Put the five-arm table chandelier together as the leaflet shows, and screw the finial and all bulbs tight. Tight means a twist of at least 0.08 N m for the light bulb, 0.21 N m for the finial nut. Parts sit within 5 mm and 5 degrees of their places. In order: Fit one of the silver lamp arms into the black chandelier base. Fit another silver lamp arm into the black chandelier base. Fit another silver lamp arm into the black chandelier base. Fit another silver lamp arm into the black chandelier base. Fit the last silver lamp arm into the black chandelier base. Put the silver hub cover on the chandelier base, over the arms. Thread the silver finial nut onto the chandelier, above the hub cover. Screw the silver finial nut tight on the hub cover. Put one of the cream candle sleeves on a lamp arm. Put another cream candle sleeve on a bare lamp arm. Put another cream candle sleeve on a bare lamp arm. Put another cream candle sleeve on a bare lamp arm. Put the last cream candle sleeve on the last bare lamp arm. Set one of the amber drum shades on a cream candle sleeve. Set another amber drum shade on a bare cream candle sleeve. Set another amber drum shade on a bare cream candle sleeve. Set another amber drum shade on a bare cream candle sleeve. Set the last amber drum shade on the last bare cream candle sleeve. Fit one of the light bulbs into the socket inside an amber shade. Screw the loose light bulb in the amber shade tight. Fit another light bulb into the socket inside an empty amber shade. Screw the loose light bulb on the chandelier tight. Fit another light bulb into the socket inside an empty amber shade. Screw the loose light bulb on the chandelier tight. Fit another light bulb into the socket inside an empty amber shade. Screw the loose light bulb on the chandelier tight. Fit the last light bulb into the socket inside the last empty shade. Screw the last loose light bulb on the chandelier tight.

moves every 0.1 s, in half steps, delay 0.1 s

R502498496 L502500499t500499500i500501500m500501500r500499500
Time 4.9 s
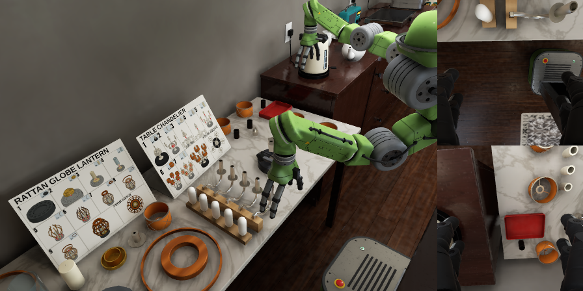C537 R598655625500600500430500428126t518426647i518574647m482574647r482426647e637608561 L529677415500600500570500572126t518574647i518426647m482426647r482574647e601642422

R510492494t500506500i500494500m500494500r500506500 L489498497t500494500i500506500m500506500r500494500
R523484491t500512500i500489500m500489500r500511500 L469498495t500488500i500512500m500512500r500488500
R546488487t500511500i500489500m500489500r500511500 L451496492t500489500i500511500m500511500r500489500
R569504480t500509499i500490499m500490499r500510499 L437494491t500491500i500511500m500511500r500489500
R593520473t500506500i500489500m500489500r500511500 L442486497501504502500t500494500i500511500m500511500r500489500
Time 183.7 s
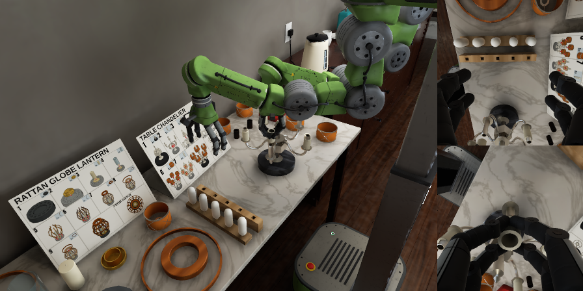C537 R532668490501600502401501510000t519494645i518507645m482507645r482494646e603629509 L473653459500600500428500570100t518558647i518442647m482442647r482558647e547614451

R501504502
R501512502500500497500
R501520502
R504524502
R503524500
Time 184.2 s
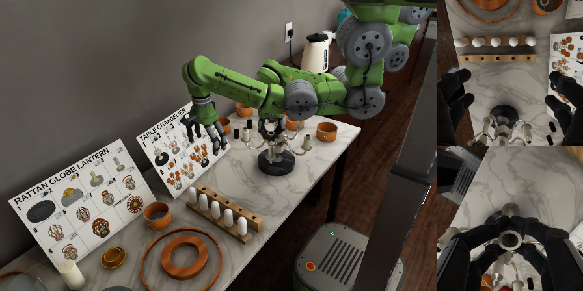C537 R532672491502600502401502510000t519494645i518507645m482507645r482494646e602630509 L473653459500600500428500570100t518558647i518442647m482442647r482558647e547614451

R503522500
R503512500
R504504502
hold
hold
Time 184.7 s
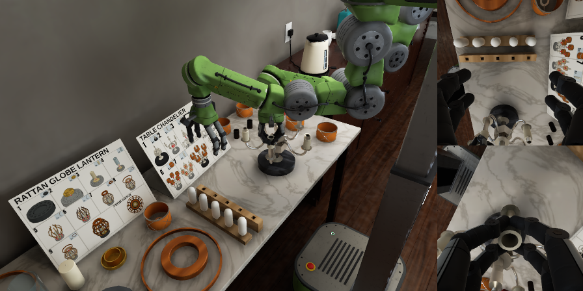C537 R532676491502600502401502510000t519494645i518507645m482507645r482494646e603632509 L473653459500600500428500570100t518558647i518442647m482442647r482558647e547614451

R503514500
R503528500
R504538502
R503540500
R503538500
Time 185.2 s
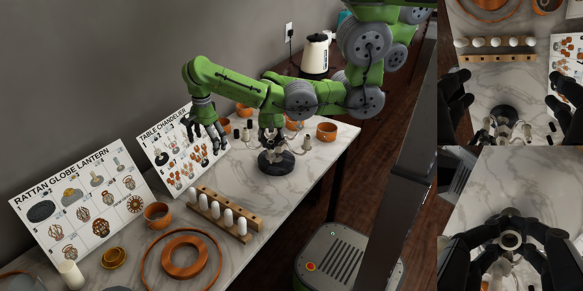C537 R532683491503600502401502510000t519494645i518507645m482507645r482494646e604635509 L473653459500600500428500570100t518558647i518442647m482442647r482558647e547614451

R504532502t499508496
R504520502t499504498i500492496m500492496r500509495
Rt499496500i500502500m500502500r500498499
Rt499490501i500509501m500509501r500490501
Rt499490501i500510501m500510501r500490501
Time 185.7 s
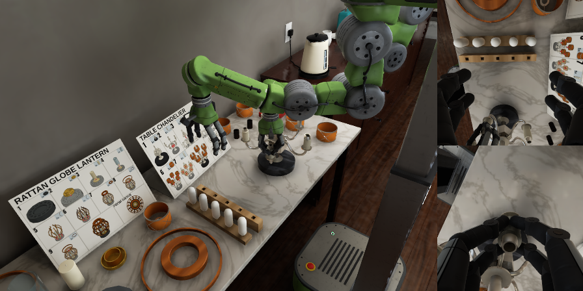C537 R532688491502600502401502510001t519491645i518508645m482508645r482492645e605637509 L473653459500600500428500570100t518558647i518442647m482442647r482558647e547614451

Rt500492501i500510501m500510501r500490501
Rt500497501i500504501m500504501r500496501
Rt500500501r500499500
Rt500501500i500499500r500501500
Rm500499500
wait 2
R503480500500490500500t500498500i500502500m500502500r500498500
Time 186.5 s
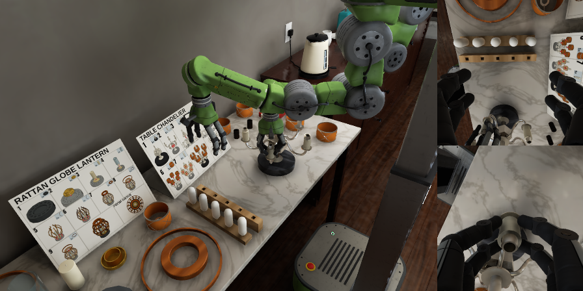C537 R532688491502600502401502510018t518483647i518517647m482517647r482483647e605637509 L473653459500600500428500570100t518558647i518442647m482442647r482558647e547614451

R503460500499480498500
R503440500499476498500
R504428502500478500500
R505428503500486500500
R511440506
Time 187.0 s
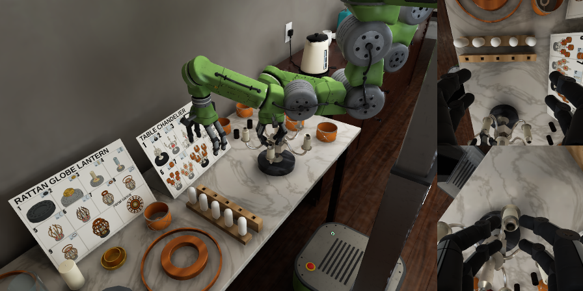C537 R532675491502600502400502493022t518481647i518519647m482519647r482481647e604633509 L473653459500600500428500570100t518558647i518442647m482442647r482558647e547614451

R529458517
R550478533
R573498547
R590510560500500500500
R597516571
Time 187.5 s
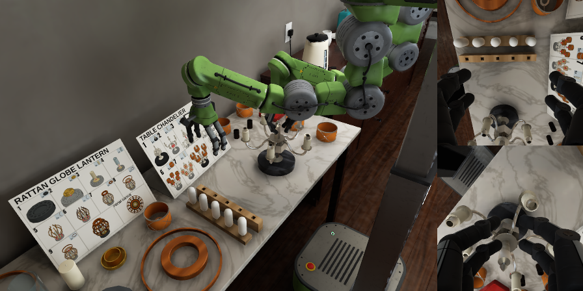C537 R544668499501600501400502492022t518481647i518519647m482519647r482481647e612631513 L473653459500600500428500570100t518558647i518442647m482442647r482558647e547614451

R597516577
R592518584
R586518589499500498500
R579518596
R573518601502502499500
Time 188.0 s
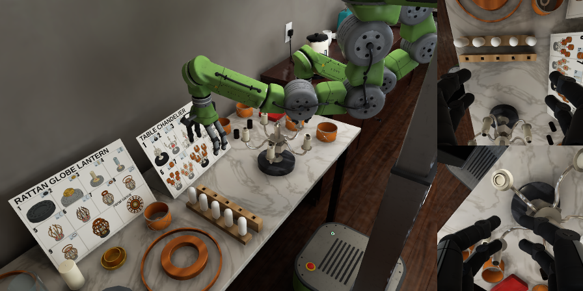C537 R568672521500600500400500492022t518481647i518519647m482519647r482481647e638636521 L473652459500600500428500570100t518558647i518442647m482442647r482558647e546614451

R566518605
R560520607502500499500
R554526610
R548536607
R538556586
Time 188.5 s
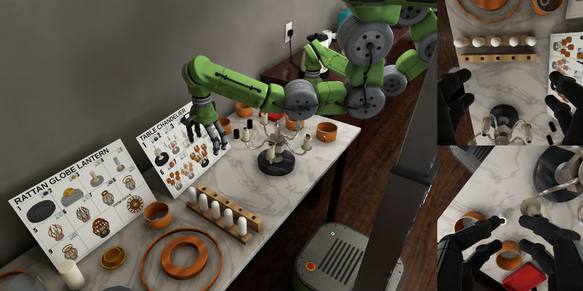C537 R583678549500600499400500492022t518481647i518519647m482519647r482481647e650638520 L473652459500600500428500570100t518558647i518442647m482442647r482558647e546614451

R526576563503500500500
R515596535
R508610515
R505608503
R503594500
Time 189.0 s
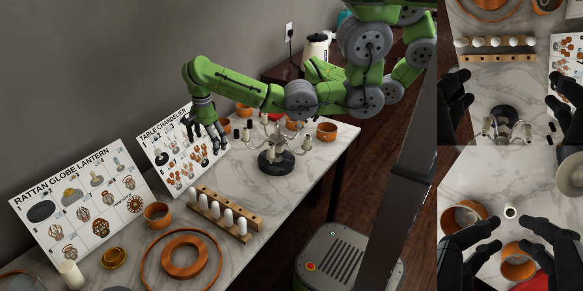C537 R588701561501600499400501492022t518481647i518519647m482519647r482481647e651646519 L473653460500600500428500570100t518558647i518442647m482442647r482558647e547614451

R502572499
R502550499
R504528499
R503510500
hold
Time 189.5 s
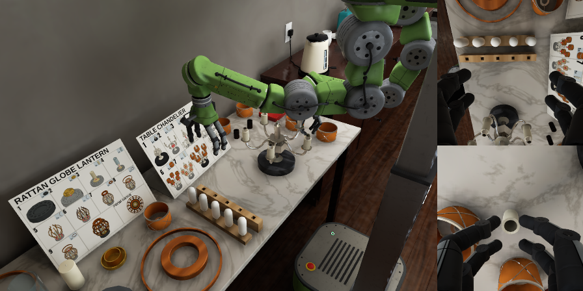C537 R588716561501600500400501492022t518481647i518519647m482519647r482481647e652650518 L473653460500600500428500570100t518558647i518442647m482442647r482558647e547614451

hold
R502518499
R500536500
R502542499498500501500
R503536500
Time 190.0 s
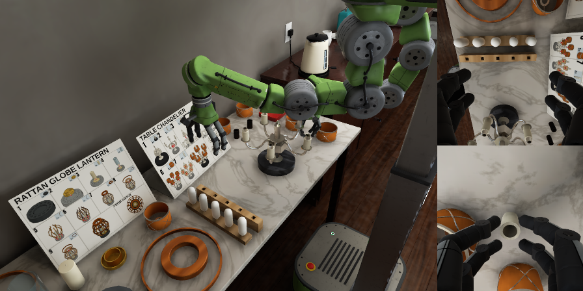C537 R588721561500600500400500492022t518481647i518519647m482519647r482481647e652651518 L473652459500600500428500570100t518558647i518442647m482442647r482558647e547614451

R503520500
R502506499
hold
Rt500503500i500497500m500497500r500503500
Rt500505500i500495500m500495500r500505500
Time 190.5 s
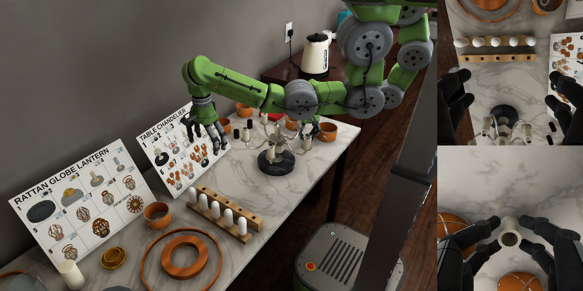C537 R588725561500600500400500492022t518481647i518519647m482519647r482481647e651651519 L473652459500600500428500570100t518558647i518442647m482442647r482558647e547614451

Rt500505500i500495500m500495500r500505500
Rt500505500i500495500m500495500r500505500
Rt500505500i500495500m500495500r500505500
Rt500505500i500495500m500495500r500505500
Rt500505500i500495500m500495500r500505500
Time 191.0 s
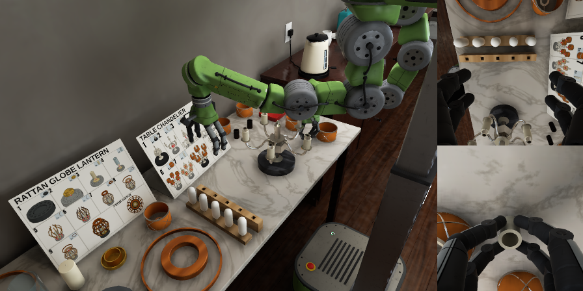C537 R588725561500600499400500492007t518489647i518512647m482512647r482488647e652651519 L473653460500600500428500570100t518558647i518442647m482442647r482558647e546614451

Rt500505500i500495500m500495500r500506500
Rt500505500i500499500m500494500r500501500
R503500500t500503499i500496498m500495498r500504498
Rt500506496i500489495m500490495r500511495
Rt500510494i500483492m500484491r500517492
Rt500511494i500483491m500484491r500517491
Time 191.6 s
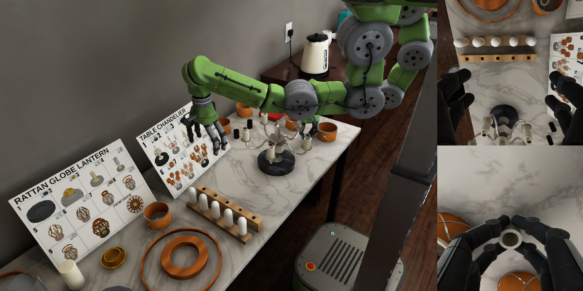C537 R588725561500600499400500492000t519493647i518509647m482508647r482491647e652651519 L473653459500600500428500570100t518558647i518442647m482442647r482558647e546614451

Rt499510495i500484492m500486493r500515492
hold
hold
R502478499
R502454499
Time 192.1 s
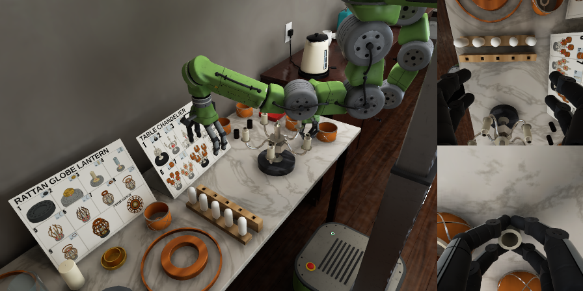C537 R588724561500600499400500492000t519494646i518507646m482506645r482494646e652651519 L473652459500600500428500570100t518558647i518442647m482442647r482558647e547614451

R502428499
R500408497
R495388491
R491376487
R483374480
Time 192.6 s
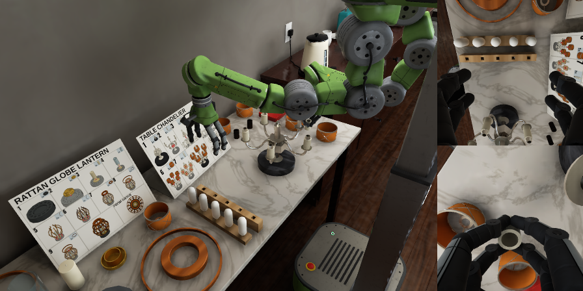C537 R587701559499600500400499492000t519494646i518507646m482506645r482494646e652648518 L473652459500600500428500570100t518558647i518442647m482442647r482558647e546614451

R475376471
R466384458498500501500
R459396451
R458422446497500500500
R461448449
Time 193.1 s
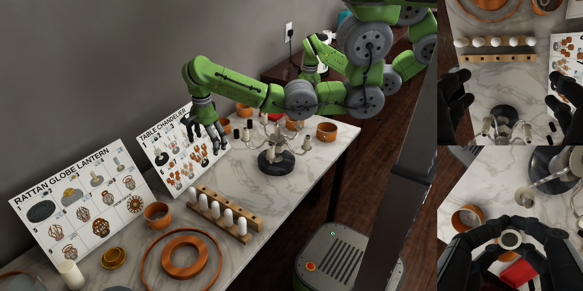C537 R578670550498600500400498493000t519494646i518507646m482506645r482494646e647638522 L473652460500600500428500570100t518558647i518442647m482442647r482558647e546614451

R473482463
R483508478498500501500
R494514490
hold
hold
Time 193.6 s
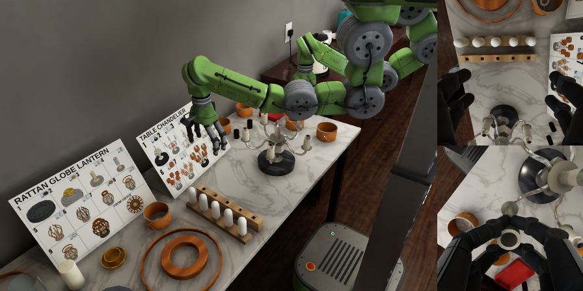C537 R572668542498600499400498493000t520495646i518507646m482504644r482495645e642635523 L473653459500600500428500570100t518558647i518442647m482442647r482558647e547614451

hold
R503506500496500498500
R501512502493500498500
R500518503496500498500e495504504
R500524500e500506500
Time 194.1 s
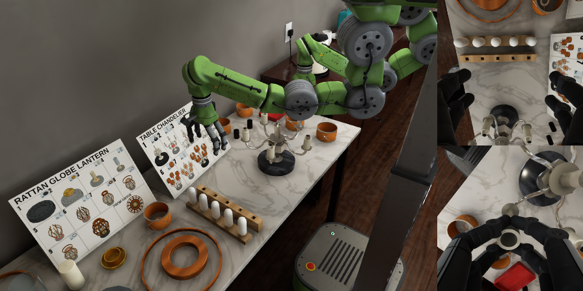C537 R572670542499600496400499493000t520495646i518507646m482503644r482495645e642635523 L473652459500600500428500570100t518558647i518442647m482442647r482558647e547614451

R503526497e506510498
R504524499
R503512500
R503504500
hold
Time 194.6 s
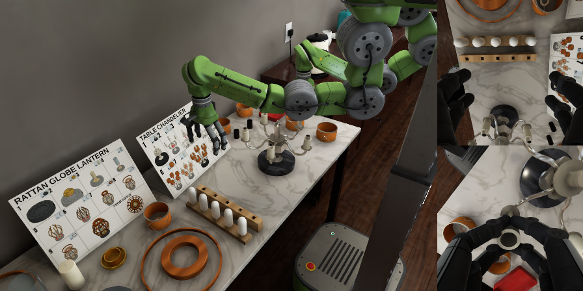C537 R572676542500600496400499493000t520495646i518507646m482503644r482495645e642637523 L473652459500600500428500570100t518558647i518442647m482442647r482558647e546614451

hold
hold
R503514500
R502530499e504508499
R500538500e506508498
R502540499
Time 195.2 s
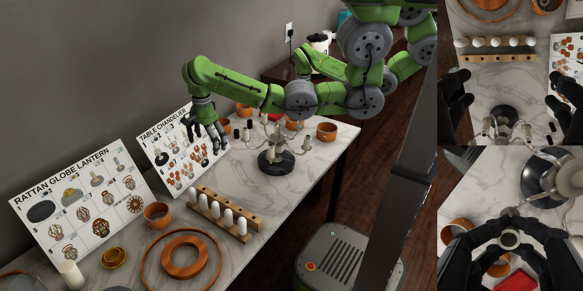C537 R572680542500600496400500493000t520495646i518507646m482503644r482495645e643639523 L473652459500600500428500570100t518558647i518442647m482442647r482558647e546614451

R503540500
R503534500r500512494
R503520500t499504498i500491496m500495497r500507497
Rt499495500i500501499m500505500r500496500
Rt499489501i500509501m500513502r500489502
